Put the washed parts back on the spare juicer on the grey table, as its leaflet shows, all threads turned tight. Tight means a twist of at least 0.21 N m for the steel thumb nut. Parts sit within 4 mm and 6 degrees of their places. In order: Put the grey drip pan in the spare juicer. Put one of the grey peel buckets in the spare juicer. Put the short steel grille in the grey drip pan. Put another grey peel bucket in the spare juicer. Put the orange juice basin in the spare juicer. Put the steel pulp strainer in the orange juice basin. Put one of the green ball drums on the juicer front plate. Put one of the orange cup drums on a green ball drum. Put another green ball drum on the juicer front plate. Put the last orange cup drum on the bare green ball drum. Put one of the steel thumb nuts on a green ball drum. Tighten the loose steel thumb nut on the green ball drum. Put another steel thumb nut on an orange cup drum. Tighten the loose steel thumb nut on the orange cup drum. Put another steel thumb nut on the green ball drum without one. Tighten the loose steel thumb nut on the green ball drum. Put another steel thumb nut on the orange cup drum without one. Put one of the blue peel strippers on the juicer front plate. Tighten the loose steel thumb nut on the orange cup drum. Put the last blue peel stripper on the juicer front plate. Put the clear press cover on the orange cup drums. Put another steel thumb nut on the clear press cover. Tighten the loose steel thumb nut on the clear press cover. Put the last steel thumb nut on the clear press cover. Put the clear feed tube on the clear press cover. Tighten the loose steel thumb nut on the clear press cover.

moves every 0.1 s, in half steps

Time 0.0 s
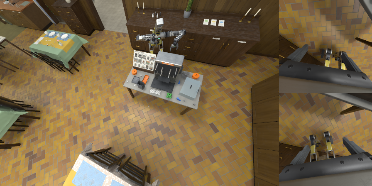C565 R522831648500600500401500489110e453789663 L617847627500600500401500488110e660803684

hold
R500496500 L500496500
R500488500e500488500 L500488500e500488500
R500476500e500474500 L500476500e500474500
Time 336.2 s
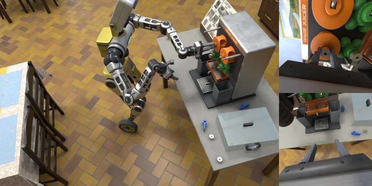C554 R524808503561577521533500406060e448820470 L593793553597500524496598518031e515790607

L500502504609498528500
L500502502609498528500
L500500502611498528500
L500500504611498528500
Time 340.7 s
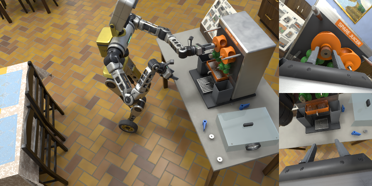C554 R524808503561577521533500406060e448820470 L593793553597501525521447418042e511804605

L500500500418500477500
L498500500445500487460e498506496
L498500500475500494460
L500500500494498499468
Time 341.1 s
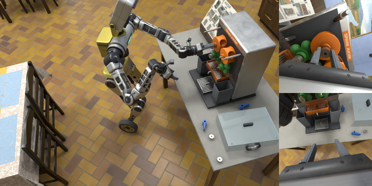C554 R524808503561577521533500406060e448820470 L593793553597500524513415449031e510806604

hold
L500502500523500506500
L500502500558500515500
L500502500584500523500
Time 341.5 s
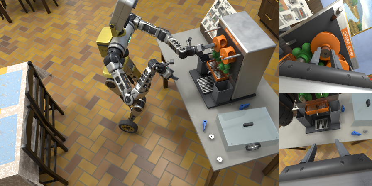C554 R524808503561577521533500406060e448820470 L593793553597500525517428433031e511805604

L500502500601500527500
L500502502609500528500e513474507
L500502502609500528500
L500502502609500528500
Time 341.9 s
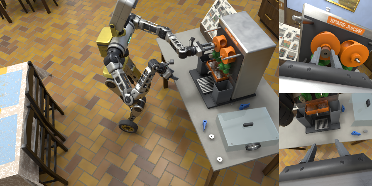C554 R524808503561577521533500406060e448820470 L593793553597500525525501403031e513800606

L500502502611500530500
L500502502611500530500e508472503
L500502502609498528500
L500502502609498528500
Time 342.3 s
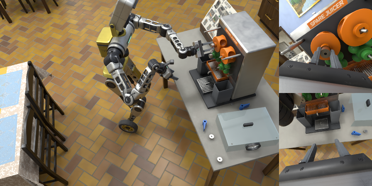C554 R524808503561577521533500406060e448820470 L593793553597500525516577438031e514795607

L500502502609498528500e502468504
L500502502611498528500
L500502502611498528500
L500502502609498528500
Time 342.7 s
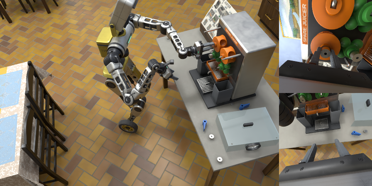C554 R524808503561577521533500406060e448820470 L593793553597500525496598517031e515788607

L500502502609498528500
L500502502611500528500
L500502502611500530500e497466494
L500502502609498528500
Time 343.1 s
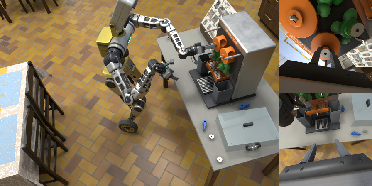C554 R524808503561577521533500406060e448820470 L593793553597499524479550584031e515782606

L500500502609498528500
L500500502609498530500
L500500502609498528500
L500500502611498528500
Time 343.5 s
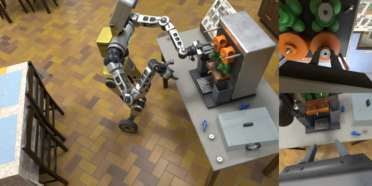C554 R524808503561577521533500406060e448820470 L593793553597500524477467592031e514777605

L500500502611498528500e489472489
L500500502599498525500
L500502502582498521500
L500502502556498515500
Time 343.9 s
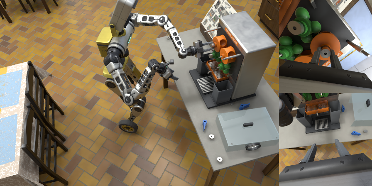C554 R524808503561577521533500406060e448820470 L593793553597500524489411544030e512772603

L500502502525498508500
hold
hold
L500502502498500500512
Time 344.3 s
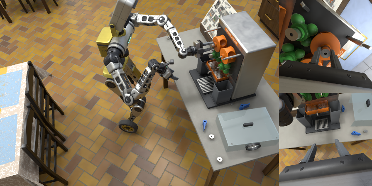C554 R524808503561577521533500406060e448820470 L593793553597500524492406533030e512771602

hold
hold
hold
L500498498494500499500
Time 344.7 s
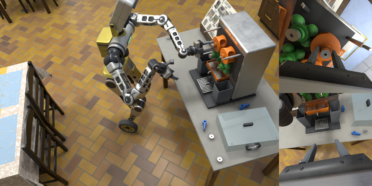C554 R524808503561577521533500406060e448820470 L593793553597500525492406534042e512771603

L500500498463500491500
L500500500428500480500
L500500500405500474500
L500500500395500473500e507518505
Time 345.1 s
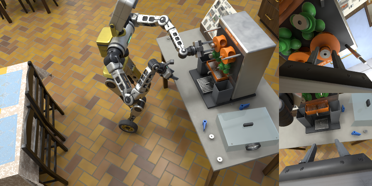C554 R524808503561577521533500406060e448820470 L593793553597500524482434572042e513775604

L500500500391500473500
L500500500389500472500
L502500500389498472500
L502500498391498472500
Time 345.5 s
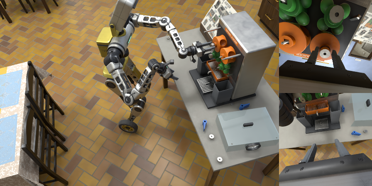C554 R524808503561577521533500406060e448820470 L594793553597500525475514596042e514780606

L500500498391500472500
L498500500391500472500e503520510
L500500502389500472500
L500500500389500472500
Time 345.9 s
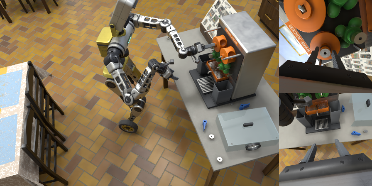C554 R524808503561577521533500406060e448820470 L593793553597500525486584552042e515785607

L500502500391500472500
L500500500391498472500
L500498498389498472500
L500498498391500472500e498520496
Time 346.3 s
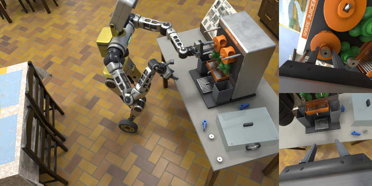C554 R524808503561577521533500406060e448820470 L593793553597501525507595471042e514792606

L500500500391500472500
L500502502389500472500
L500500500389500472500
L500498498391500472500
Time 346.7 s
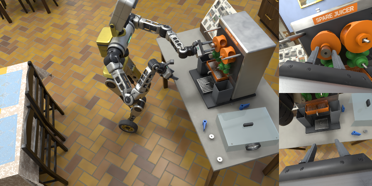C554 R524808503561577521533500406060e448820470 L594793553597501525523539411042e514798606

L500500498391500472500e493520495
L500502500391500472500
L498500500391500472500
L498500500393500471500
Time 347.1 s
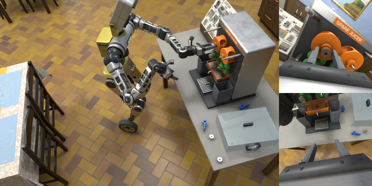C554 R524808503561577521533500406060e448820470 L593793553597501525522456413042e512803605

L500500500408498476500
L500502500430500482460e497508494
L500500500461500489460
L500500502488500497469
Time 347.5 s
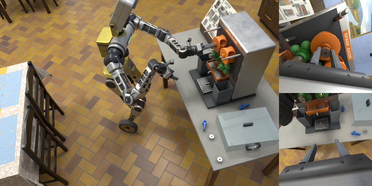C554 R524808503561577521533500406060e448820470 L593793553597500525513415448031e510806604

hold
L500500502506500501500
L500500502539500511500
L500500502574500520500
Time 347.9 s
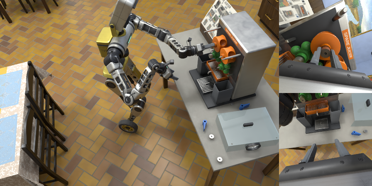C554 R524808503561577521533500406060e448820470 L593793553597500524516423439031e511805604

L500500502594500524500
L500500502605498527500
L500500502609498528500e508472505
L500500502609500528500
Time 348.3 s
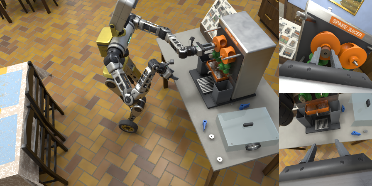C554 R524808503561577521533500406060e448820470 L593793553597500525524491403031e513801606

L500500502609500528500
L500500502611500528500
L500500502611500528500e508470499
L500500502611500528500
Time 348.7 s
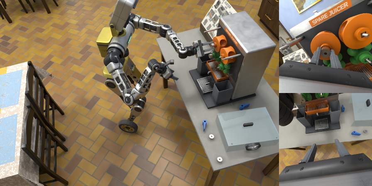C554 R524808503561577521533500406060e448820470 L593793553597500525517570431031e514795607

L500500502609500528500
L500500502609500528500
L500502500609500528500
L500502500609500528500e502468496
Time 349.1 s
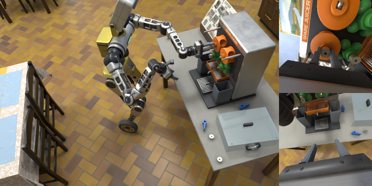C554 R524808503561577521533500406060e448820470 L593793553597500525499600506031e515790607

L500502500611500528500
L500502502611500528500
L500502502609500528500
L500502502609500530500
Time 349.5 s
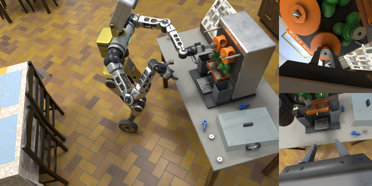C554 R524808503561577521533500406060e448820470 L594793553597499524481560578031e515783606

L500502502611498530500
L500502502611498528500e493468489
L500502502611500528500
L500502502613500530500
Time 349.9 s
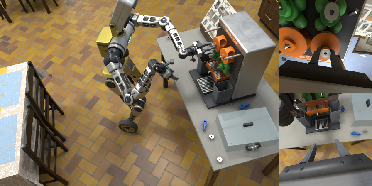C554 R524808503561577522533500406060e448820470 L594793553597500524477479595032e514777605

L500502502613498530500
L500500502609498528500
L500500500594500524500
L500498498574500518500
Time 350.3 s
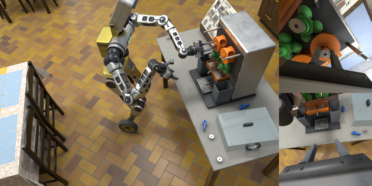C554 R524808503561577521533500406060e448820470 L594793553597500525487415551031e512773603

L500500498543500510500
hold
hold
hold
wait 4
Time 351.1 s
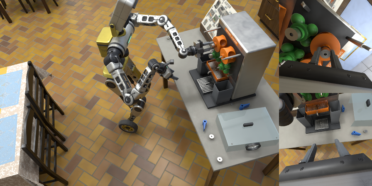C554 R524808503561577521533500406060e448820470 L594793553597500525491407535031e512772602

L500502498523500506500
L500502498537500511500
L500502498527500508500
hold
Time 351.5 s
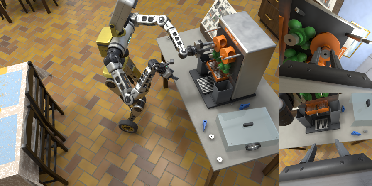C554 R524808503561577521533500406060e448820470 L594793553597500525495402518031e511771602

hold
L500502498519502506500
L500502498535502509500
L498502498527500508500
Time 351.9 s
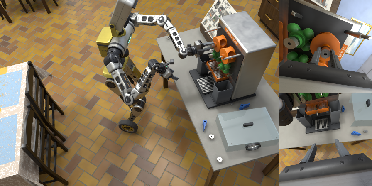C554 R524808503561577521533500406060e448820470 L594793553597500525498400506031e511770602

hold
hold
L500502498504500502519
hold
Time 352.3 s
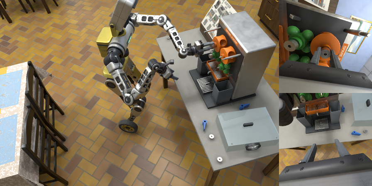C554 R524808503561577521533500406060e448820470 L593793553597500525500400502042e511770601

hold
hold
L498498500498500498500
L490500499484500495500e498492500
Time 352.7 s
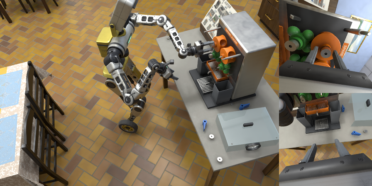C554 R524808503561577521533500406060e448820470 L593793553597500525500400501050e511770601

L480500496463500491500
L467500491436500484500
L457502490416500479500
L455504496410500480500
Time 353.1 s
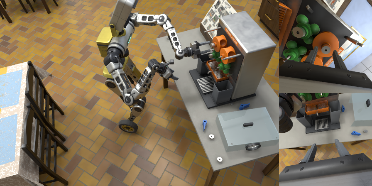C554 R524808503561577521533500406060e448820470 L586793551597501524489411544050e512770603

L463508507410500484500
L474514520413500492500
L483516532417500497500
L487518537422498501500
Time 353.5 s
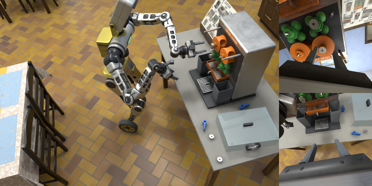C554 R524808503561577522533500406060e448820470 L580796555597509521484458590050e516773612

L489520539422496503500e520518563
L489520539422494503500e516518565
L487520539424492505500
L487522539424490507500
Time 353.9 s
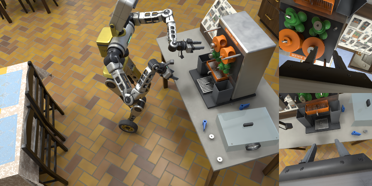C554 R524808503561577522533500406060e448820470 L577800564596523516481515597050e520777626

L489520539424488507500
L489520539424484509500
L487520537427482511500
L487520537427480511500
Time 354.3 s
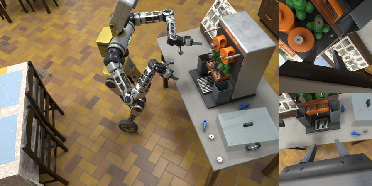C554 R524808503561577522533500406060e448820470 L574805572593536509469563571050e521787640

L487520539427476513500
L487520539429474514500e490536547
L487520537429472514500
L485518537431470516500
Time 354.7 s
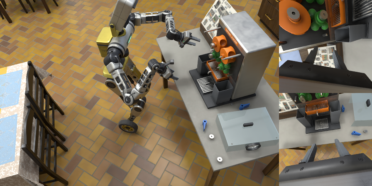C554 R524808503561577522533500406060e448820470 L571809581587549502452585520050e518795650

L485520539431468518500
L487520539433466518500
L487520537435464520500
L485518537438462522500
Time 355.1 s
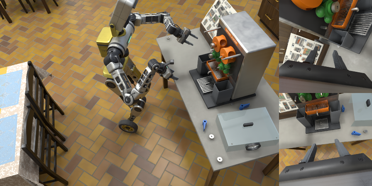C554 R524808503561577522533500406060e448820470 L568813589580560495443573464050e514805659

L485518539438460522500e477528536
L485520539440458523500
L485518537442456525500
L485518537444456525500
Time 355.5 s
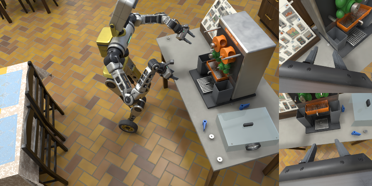C554 R524808503561577521533500406060e448820470 L565817598570570489452536420050e509811666

L485518535448456525500
L488514527462466521500
L494508519475476514500
L497504510487488507500
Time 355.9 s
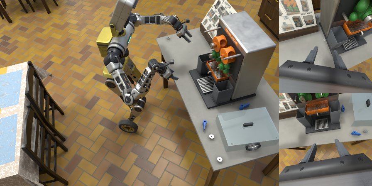C554 R524808503561577521533500406060e448820470 L562820604563576484473502404050e504816670

hold
hold
hold
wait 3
L502498500
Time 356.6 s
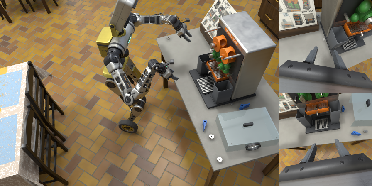C554 R524808503561577521533500406060e448820470 L562820605562576483474500403050e504816670

hold
L500500500
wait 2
B493500497
B480500491
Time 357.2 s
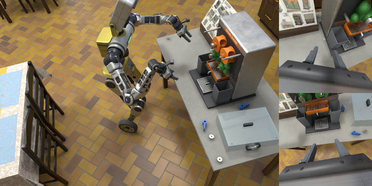C554 R523808503561577521533500406060e447820470 L562820604562577483474500404050e503816670

B467500485
B455501480
B447501477
L498498500 B442501474
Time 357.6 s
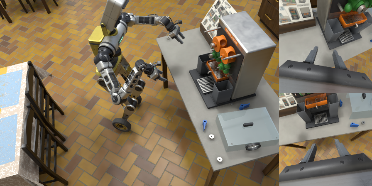C554 R500808503562577518527500404060e423820474 L545820601561577480468500405050e491816670

B440502473
R498500498 B441502474
R500500500 B446501476
B454501479
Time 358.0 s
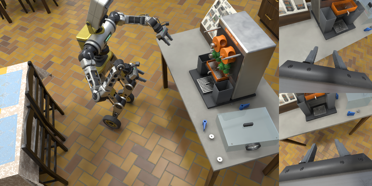C554 R468808504563576513520500402060e389820481 L521820599559576475461500408050e473816672

B465501484
B477500490
R504502502 B490500496
hold
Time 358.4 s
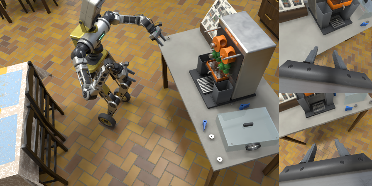C554 R455808506564576511516500401060e374820486 L510820599559576473457500409050e465816673

hold
hold
hold
L500500502
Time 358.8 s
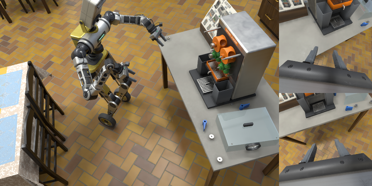C554 R456808506563577511516500401060e375820486 L511820599558576473458500409050e465816673

hold
L500500500
hold
hold
L502510518500496504506
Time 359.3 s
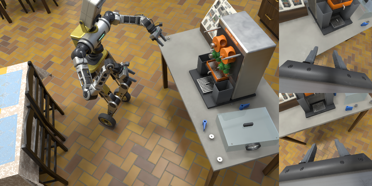C554 R455808506563577511516500401060e375820486 L511820599558576473458500409050e465816673

L506522540499494510500
L510536567497490516500
L512548587498484522500
L513552597498482524500
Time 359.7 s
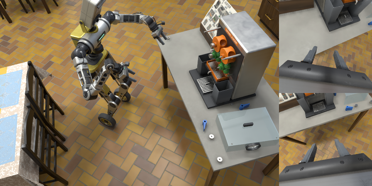C554 R455808506563577511516500401060e375820486 L513828612551583476465494406056e460816684

L513554601500482524500
L511554601500482524500
L511554601500480524500
L513552601502480524500
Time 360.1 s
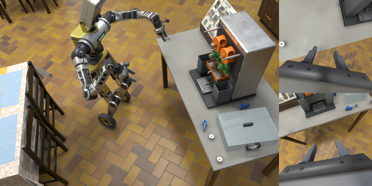C554 R455808506563577511516500401060e375820486 L515840635538591482481489403056e451814697

L513552601504480524500
L511552601504480524500
L511554601504478524500
L513552601504478522500
